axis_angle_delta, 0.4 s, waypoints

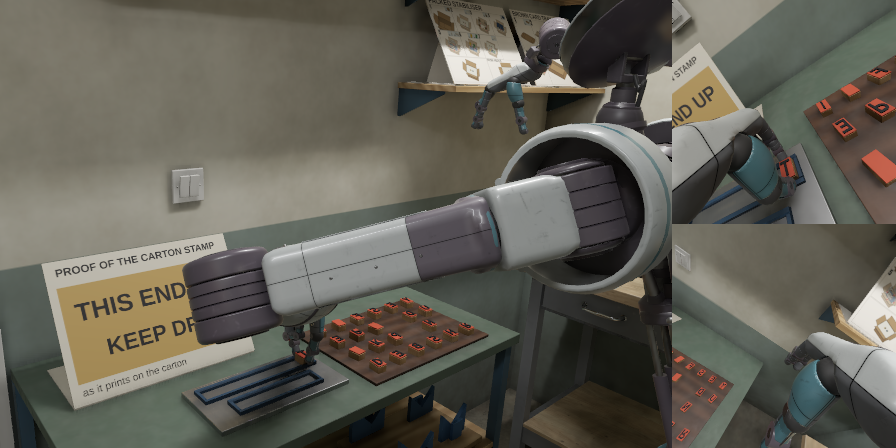R 561 -387 1368, 0 0 -100, 100 0 0, 119, tips 21 -14 152, 30 130 154, 6 130 155. L 632 212 861, 0 0 -100, -100 -3 0, 17, tips 21 -32 153, 23 -81 155, 9 -56 79. Base. Camera -314 978 1500, 72 -65 -26, -66 -75 4

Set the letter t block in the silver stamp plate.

right position: 0.0 0.0 0.0
left position: -0.1 0.0 0.0; rotation: -0.22 0.97 -0.07 0.1; gripper: 1.9; thumb: 0.0 0.2 0.0; index: 0.0 -0.2 0.0; middle: 0.0 0.1 0.1
base: 0.0 0.0 0.0
